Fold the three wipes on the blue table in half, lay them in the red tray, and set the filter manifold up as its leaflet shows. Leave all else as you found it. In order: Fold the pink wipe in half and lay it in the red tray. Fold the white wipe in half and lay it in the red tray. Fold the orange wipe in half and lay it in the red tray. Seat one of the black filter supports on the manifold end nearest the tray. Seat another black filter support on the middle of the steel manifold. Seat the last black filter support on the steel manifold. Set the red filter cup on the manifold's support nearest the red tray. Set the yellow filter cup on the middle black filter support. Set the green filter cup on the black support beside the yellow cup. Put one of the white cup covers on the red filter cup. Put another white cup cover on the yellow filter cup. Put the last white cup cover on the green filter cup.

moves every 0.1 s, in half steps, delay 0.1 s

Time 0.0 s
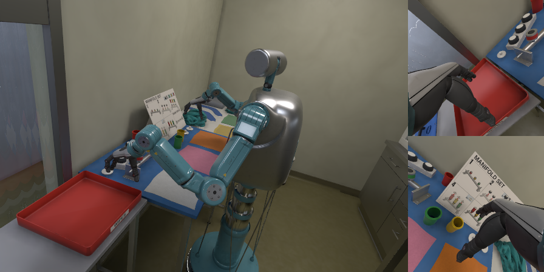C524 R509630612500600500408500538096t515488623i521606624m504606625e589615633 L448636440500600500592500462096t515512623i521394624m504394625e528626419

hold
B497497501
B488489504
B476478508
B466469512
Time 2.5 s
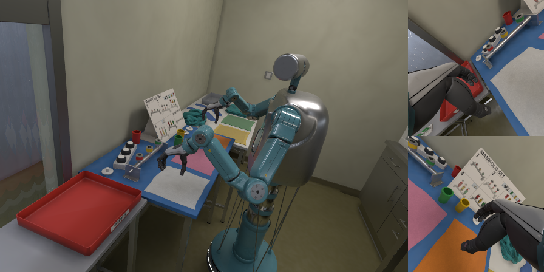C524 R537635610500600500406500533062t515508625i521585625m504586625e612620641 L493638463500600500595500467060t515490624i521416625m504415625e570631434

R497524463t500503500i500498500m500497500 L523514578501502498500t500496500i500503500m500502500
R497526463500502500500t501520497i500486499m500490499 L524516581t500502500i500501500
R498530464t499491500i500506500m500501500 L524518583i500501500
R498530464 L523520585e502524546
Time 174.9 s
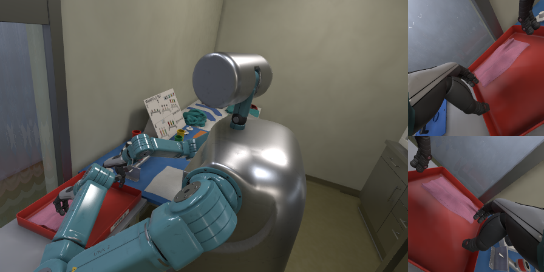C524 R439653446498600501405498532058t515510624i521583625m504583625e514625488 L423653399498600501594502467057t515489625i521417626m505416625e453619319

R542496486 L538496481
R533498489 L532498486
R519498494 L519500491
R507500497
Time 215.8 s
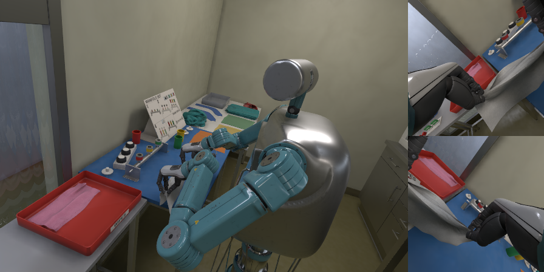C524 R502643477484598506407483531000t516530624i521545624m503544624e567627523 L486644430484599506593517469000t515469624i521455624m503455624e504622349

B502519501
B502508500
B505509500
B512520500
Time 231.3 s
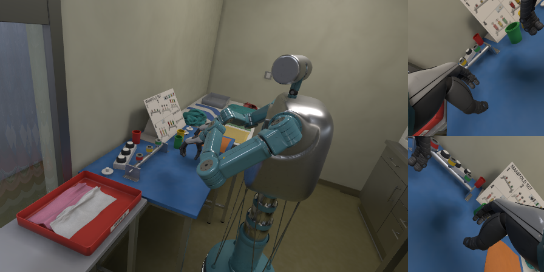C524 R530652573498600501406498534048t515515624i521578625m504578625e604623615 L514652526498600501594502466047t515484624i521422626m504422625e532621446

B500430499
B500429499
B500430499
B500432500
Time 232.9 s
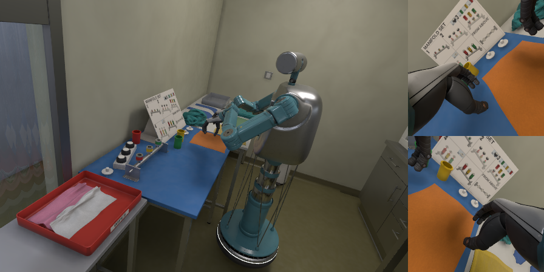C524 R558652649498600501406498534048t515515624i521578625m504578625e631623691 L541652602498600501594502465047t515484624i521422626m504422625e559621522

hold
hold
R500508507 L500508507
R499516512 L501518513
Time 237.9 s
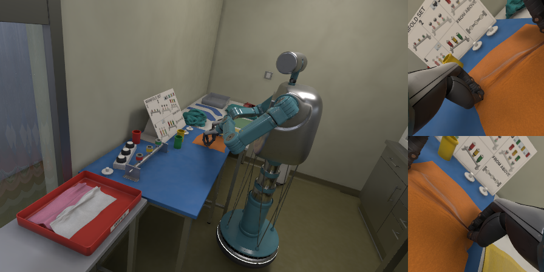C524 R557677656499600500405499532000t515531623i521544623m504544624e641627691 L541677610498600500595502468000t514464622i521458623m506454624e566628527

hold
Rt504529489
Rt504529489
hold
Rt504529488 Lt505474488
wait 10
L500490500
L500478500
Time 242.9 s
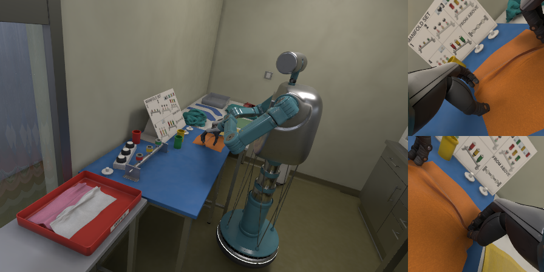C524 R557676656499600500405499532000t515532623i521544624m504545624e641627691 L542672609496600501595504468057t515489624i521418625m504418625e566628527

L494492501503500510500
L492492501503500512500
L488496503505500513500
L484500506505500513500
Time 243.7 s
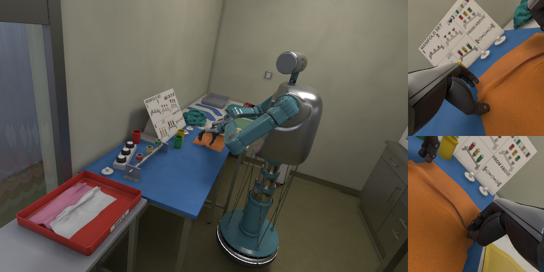C524 R557676656499600500405499532000t515532623i521544624m504545624e641627691 L536673611480598507593521469057t515489624i521418625m504418625e566628526

L499516502
hold
hold
L504506498
L509506494
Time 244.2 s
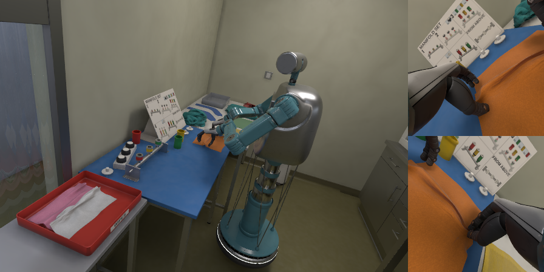C524 R557676656499600501405499532000t515532623i521544624m504545624e641627691 L536675611480598507593521468056t514488624i521418625m504418625e567629526

L515506493t501500501
L516506494t501502501
L519504494t501504501
L520504492t501507500
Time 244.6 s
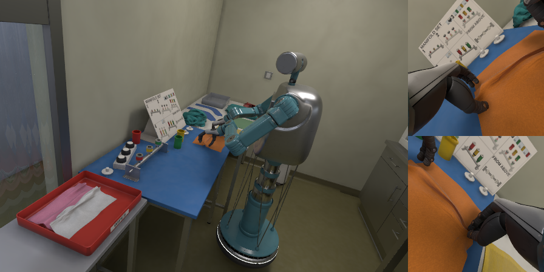C524 R557676656499600500405499532000t515532623i521544624m504545624e641627691 L539675610480598507593521468051t515483624i521418625m504418625e568630525

L520504492t500508500
L520504492t500509500
L520506492t500509500
L517506493t500509500
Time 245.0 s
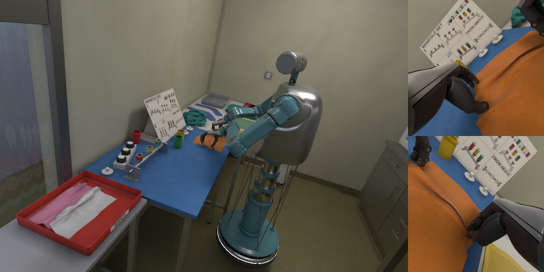C524 R557676656499600500405499532000t515532623i521544624m504545624e641627691 L542675609480598507592521468053t516486624i521418625m504418625e569631524

L517506493
L516506494t500510500
L511506495
Lt500510500
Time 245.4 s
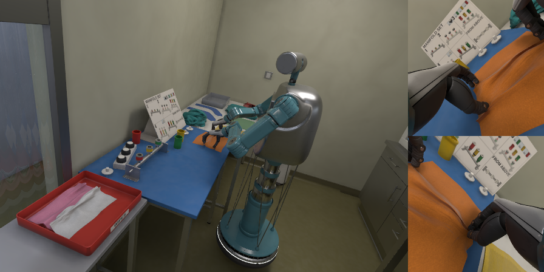C524 R557676656499600500405499532000t515532623i521544624m504545624e641627691 L545675608480598507592521469054t515487624i521418625m504418625e570632524

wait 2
Lt500510500
L502500497498500499500
L498492499498500496500t499510500e489490502
L492488501496500492500
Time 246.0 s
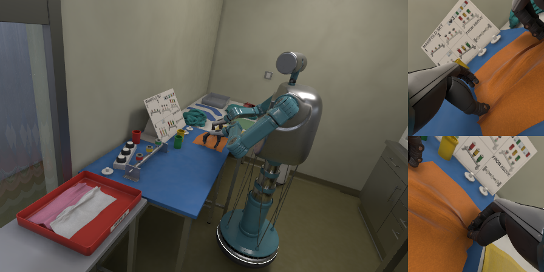C524 R557676656499600500405499532000t515532623i521544624m504545624e641627691 L545674608481598506593520468062t515495625i521418625m504418625e569631524

L487490505497500488500t500499500
L487498505496500485500t500494500
L487502505494500484500t500492500
L489504505495500487500
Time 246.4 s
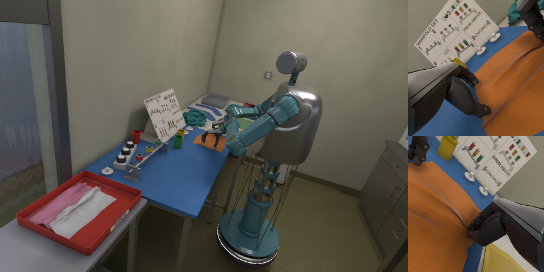C524 R557676656499600501405499532000t515532623i521544624m504545624e641627691 L543673609491600503594509468059t515492625i521418625m504418625e567629526

L492504504497500488500
L495502504497500490500
hold
hold
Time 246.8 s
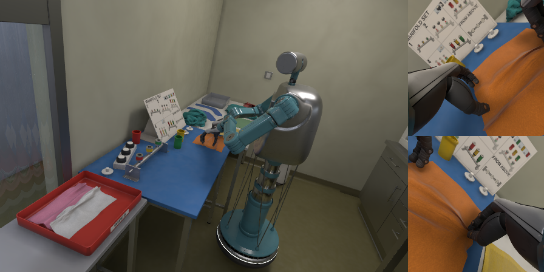C524 R557676656499600500405499532000t515532623i521544624m504545624e641627691 L542673610498600501595503468057t515489625i521418625m504418625e566628527

hold
L503506500
L506508499
L506512499
L503512500
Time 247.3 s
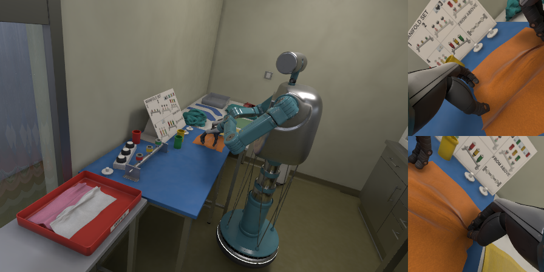C524 R557676656499600500405499532000t515532623i521544624m504545624e641627691 L543674609497600501595503468057t515489625i521418625m504418625e566629527

L502512501
L500510500
hold
L498506499
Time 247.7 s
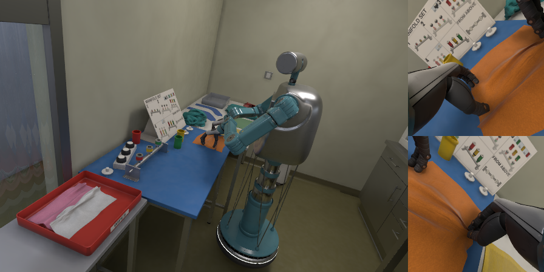C524 R557676656499600501405499532000t515532623i521544624m504545624e641627691 L543676610498600501595503468057t515489624i521418625m504418625e567629527

hold
Lt501499500
hold
Lt501495500i500505500m500505500
hold
Li500505500m500505500
Li500505500m500505500
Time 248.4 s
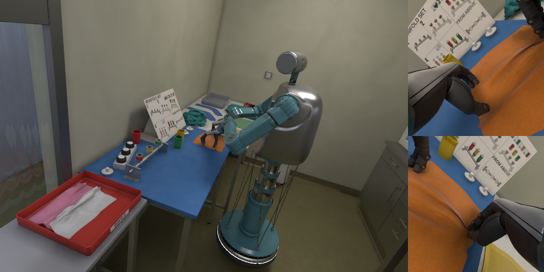C524 R557676656499600501405499532000t515532623i521544624m504545624e641627691 L543676610498600501595502468052t515489624i521422625m504422625e567629527

Li500505500m500505500
Lt501495500i500505500m500505500
Li500505500m500505500
Lt501494500i500505500m500505500
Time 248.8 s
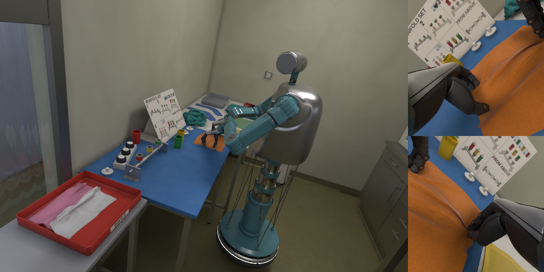C524 R557676656499600501405499532000t515532623i521544624m504545624e641627691 L543676610498600501595502468047t515488624i521426625m504426625e567629527

Li500505500m500505500
Lt500494500i500505500m500505500
Lt500494500i500506500m500505500
Lt500494500i500506500m500505500
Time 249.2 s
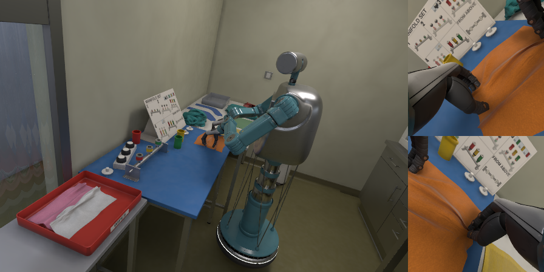C524 R557676656499600500405499532000t515532623i521544624m504545624e641627691 L543676610497600501595503468039t515485625i522431626m504432625e567629527

Lt500494500i500506500m500505500
Lt500493500i500507500m500505500
Lt500493500i500507500m500505500
Lt501493500i499507500m500505500
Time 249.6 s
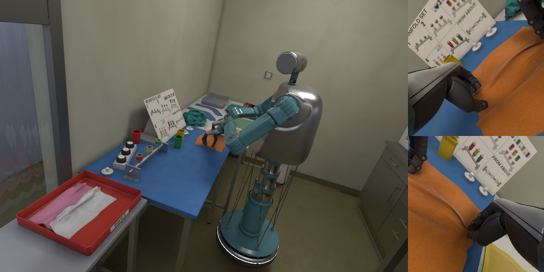C524 R557676656499600500405499532000t515532623i521544624m504545624e641627691 L543676610497600501595503468029t514481625i522437626m504438625e567629527

Lt501492499i499507499m500505500
Lt501496499i500507499m500505500
Li500507499m500505500
Li500506500m500505500
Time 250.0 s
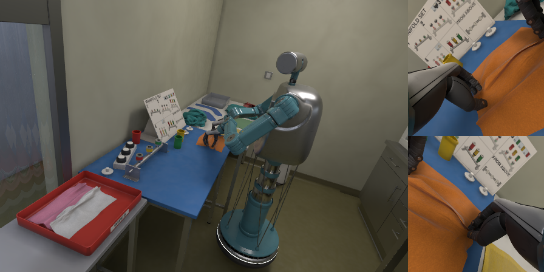C524 R557676656499600501405499532000t515532623i521544624m504545624e641627691 L543676610498600501595502468020t515479625i521444626m504444626e567629527

L498506499i500506500m500505500
Li500507499m500506500
Li500506498m500506499
Lt500492499i499507497m500502498
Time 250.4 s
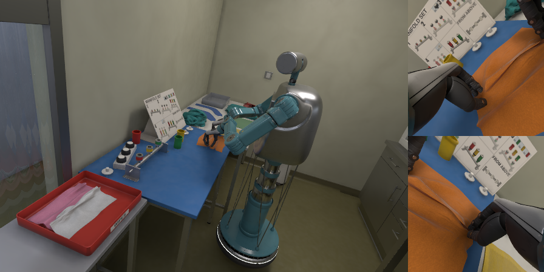C524 R557676656499600500405499532000t515532623i521544624m504545624e641627691 L543676610497600501595503468012t515476624i521450626m504449626e567629527

Lt501480495i498512494m500505496
Lt503469490i497518491m501508495
Lt504470489i498517491m501508496
Lt504472489i498518491m501508497
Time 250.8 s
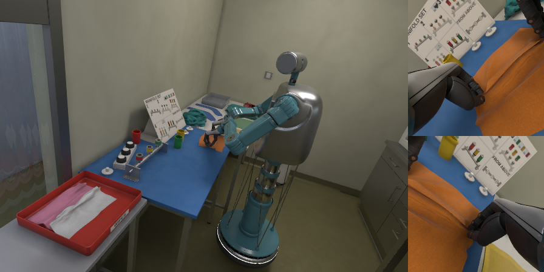C524 R557676656499600500405499532000t515532623i521544624m504545624e641627691 L543677610497600501595503468000t515469623i520455623m505454623e567629527

Lt503471488i497518490m500508496
Lt503470488m499509496
Lt503469487m499509495
hold
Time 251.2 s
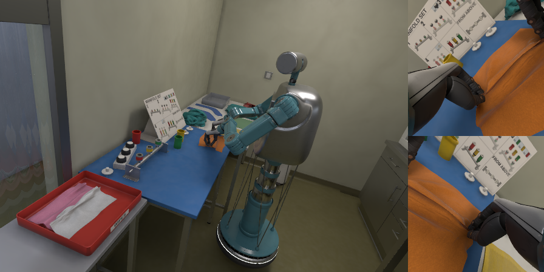C524 R557676656499600500405499532000t515532623i521544624m504545624e641627691 L543676610497600501595503468000t515469624i521456623m505456623e567629527

Lt503468487
Lm501507496
hold
hold
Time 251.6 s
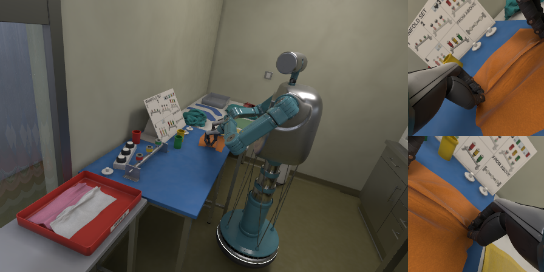C524 R557676656499600501405499532000t515532623i521544624m504545624e641627691 L543676610497600501595503468000t516468624i521456624m504457623e567629527

hold
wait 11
R498500499 L497502500
R498494499 L497496500
R500488500 L497490500
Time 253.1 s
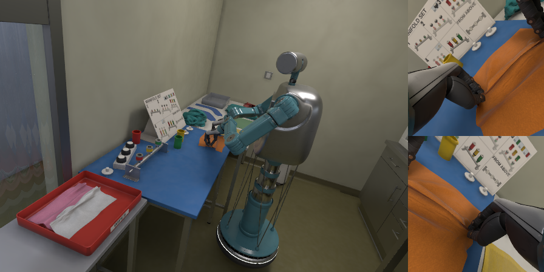C524 R557676656499600500405499532000t515532623i521545624m504545624e641627691 L543676610498600501595502468000t516468624i521456624m505456624e567629527

R500484500 L497484500
R501480498500500503500e497490508 L500480500
R503480500 L500480500
R502480501 L497478500
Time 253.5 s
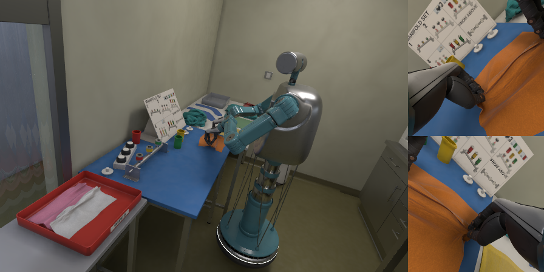C524 R557672656498600501405498532000t515532623i521545624m504545624e641625692 L543672610497600501595503468000t516468624i521455624m505456624e566628527

R500480500 L497478500
R500480500 L499480502
R502482501502500501500 L499484502500500503500
R502484501 L499486502
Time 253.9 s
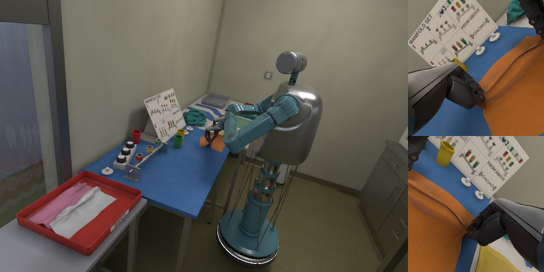C524 R557668656497600501405497532000t515532623i521545624m504545624e640624693 L542668610497600501595503468000t516468624i521455624m505456624e565627528

R500488500 L500488500
hold
hold
hold
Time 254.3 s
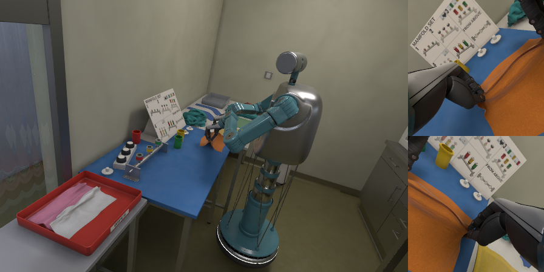C524 R557667656497600501405497532000t515532623i521545624m504545624e640624693 L542666610496600501595504468000t516468624i521455624m505456624e565627528

hold
R501490498499500502500 L500490500e492492501
R501480498500500503500 L500480500
R501472498 L501474498500500503500
R501470498502500504500 L502470497502500504500
R501466496 L501466496502500504500
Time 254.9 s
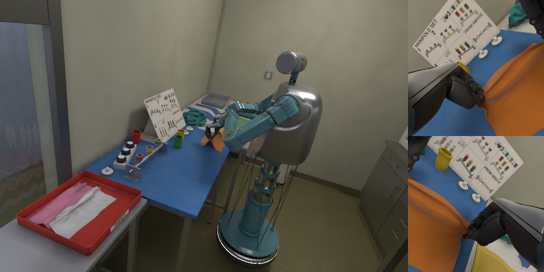C524 R557661655495600502405495532000t515532623i521545624m504545624e639623694 L542661610495600502595506468000t516468624i521455624m505456624e563625528

R502464494502500504500 L501464496502500504500
R503464492501500506500 L501464491501500506500
R504466491501500506500 L503464490501500506500
R504466488502500504500 L504468488
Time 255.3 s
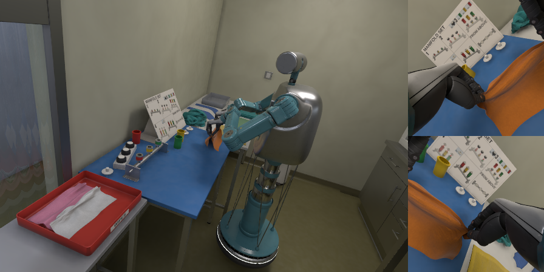C524 R558655654492600503406491532000t515532623i521545624m504545624e638622694 L543655608491600503594509468000t516468624i521455624m505456624e562624527

R503470485502500504500 L502470487500500503500
R504472481502500504500 L504472481501500506500
R506474475502500504500 L505474476501500506500e491490479
R506476467502500504500 L506476470502500504500
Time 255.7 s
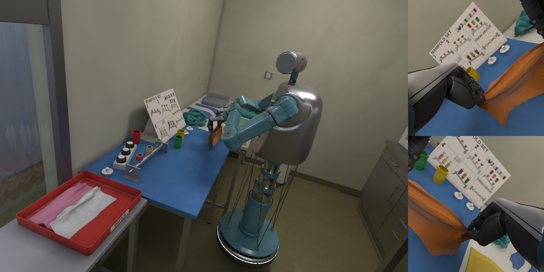C524 R559648651489599504406488532000t515532623i521545624m504545624e635623693 L543648605488599504594512468000t516468624i521455624m505456624e560622524

R506478465500500503500e476504485 L504478466500500503500
R507480463500500503500e476504483 L504482463500500503500
R507482463500500503500e476508478 L505484462500500503500
R507488463500500503500e477512477 L507488463500500503500
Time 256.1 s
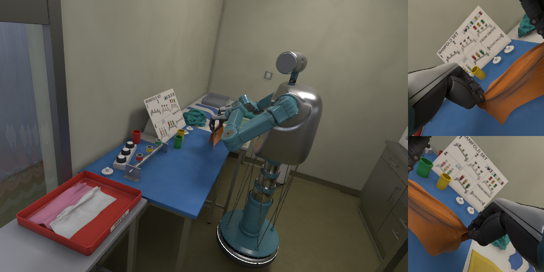C524 R560643642486599505406485532000t515532623i521545624m504544624e630624689 L544644597485599505593515468000t516468624i521455624m505456624e560621517

R504490466500500503500e479510478 L504490466500500503500
R505494469500500503500 L504492471
R505494476 L505494476
R502498487 L503498485500500500500
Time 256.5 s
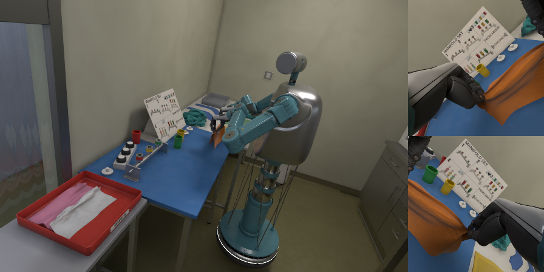C524 R561642637484599505407483532000t515532623i521545624m504544624e627626684 L545642591484599505593517468000t516468624i521455624m505456624e560620511

R501500496
hold
hold
hold
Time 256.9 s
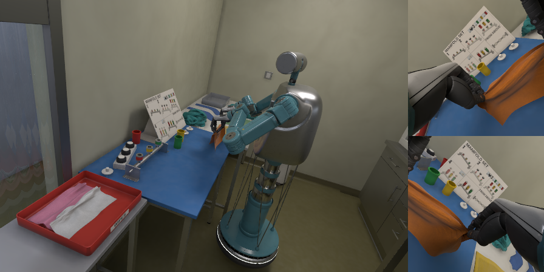C524 R561642635484599505407483532000t515532623i521545624m504544624e627626684 L545642590484599505593517468000t516468624i521455624m505456624e560620510

hold
hold
hold
hold
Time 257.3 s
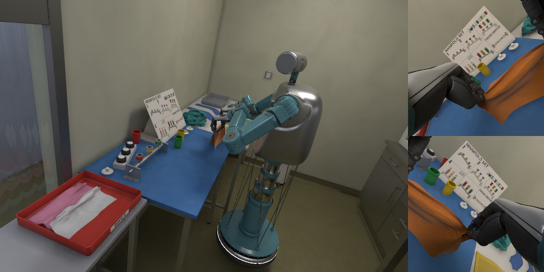C524 R561642635484599505407483532000t515532623i521545624m504544624e627626684 L545642590484599505593517468000t516468624i521455624m505456624e560620511

hold
hold
hold
hold
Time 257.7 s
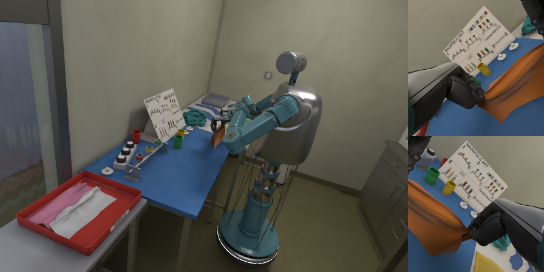C524 R561642635484599505407483532000t515532623i521545624m504544624e627626684 L545642590484599505593517468000t516468624i521455624m505456624e560620511

hold
hold
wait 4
B500501500
B500506500
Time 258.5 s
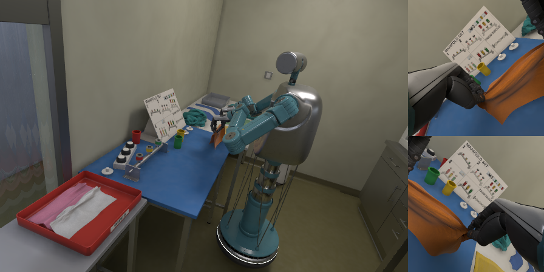C524 R561642635484599505407483532000t515532623i521545624m504544624e627626684 L545642590484599505593517468000t516468624i521455624m505456624e560620510

L500500500 B500513500
R500500497502500501500 L500500497502500501500 B500522501
B500530501
B500538501
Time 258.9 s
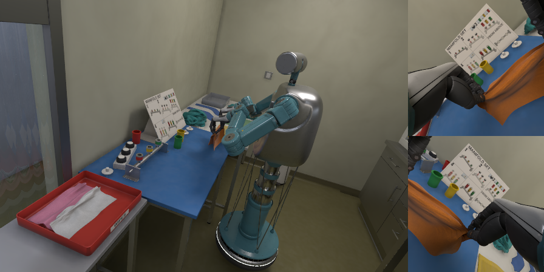C524 R558642627483598505407482531000t515532623i521545624m504544624e623626676 L542642582483598506593518468000t516468624i521455624m505456624e558620502

B500545501
B500551501
B499556501
R498498499 B499561501
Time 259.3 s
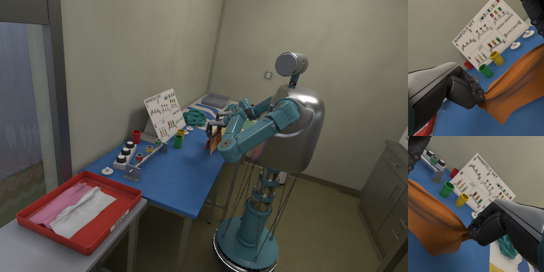C524 R551642606483598505407483531000t515532623i521545624m504544624e616626655 L535642561483598506593517469000t516468624i521455624m505456624e551620481

B500565501
B500567501
B500569502
B499570502
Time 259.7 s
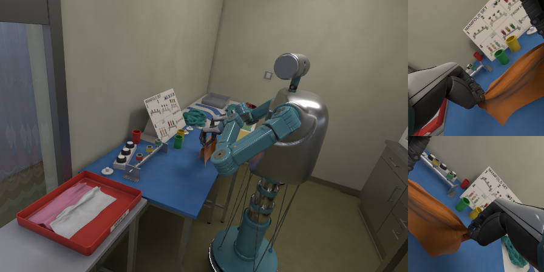C524 R540642578483598505406483531000t515532623i521545624m504544624e606626627 L525642533483598506593517469000t516468624i521455624m505456624e541620453

L500500500 B499570501
B500568501
B500566502
B500563502
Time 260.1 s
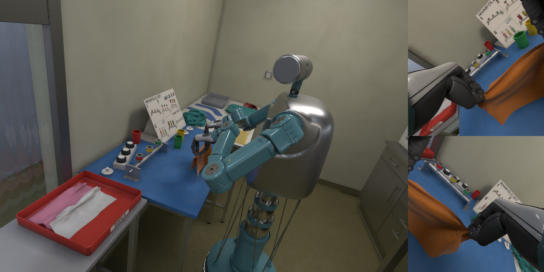C524 R530642550483598505406483530000t515532623i521545624m504544624e595626599 L515642504483598506594517469000t516468624i521455624m505456624e532620424

B500559501
B500554501
B499549501
B499542501
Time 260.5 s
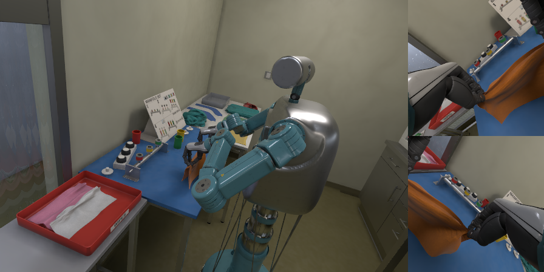C524 R522642526483598505406483530000t515532623i521545624m504544624e587626576 L507642480483598506594517470000t516468624i521455624m505456624e524620401

B500535501
B500527500
B500519500
B500511500
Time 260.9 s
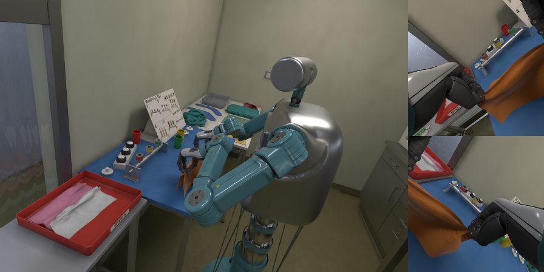C524 R518642514483598506406483530000t515532623i521545624m504544624e583626564 L503642468483598506594518470000t516468624i521455624m505456624e520620389

B500506500
B501511500
B503524500
B504539500
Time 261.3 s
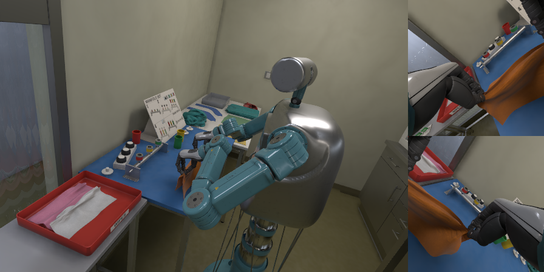C524 R517642510483598505406482530000t515532623i521545624m504544624e581626559 L502642464483598505594518470000t516468624i521455624m505456624e518620384

B505550500
B506557501
B506559501
B506557500
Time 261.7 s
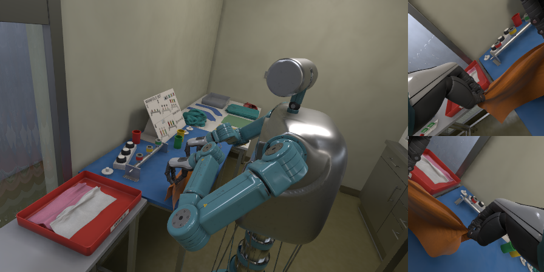C524 R506642488483598505406482530000t515532623i521545624m504544624e571626537 L491642442483598505594518470000t516468624i521455624m505456624e508620362

B506551500
B505541500
B503529500
B501515500
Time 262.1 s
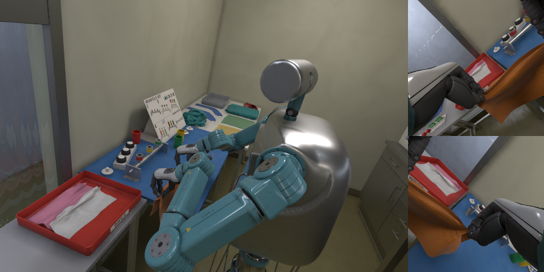C524 R497642469483598506406483530000t515532623i521545624m504544624e563626520 L483642423484598506594517470000t516468624i521455624m505456624e500620345

B502507500
B507512500
B515525500
B522538500
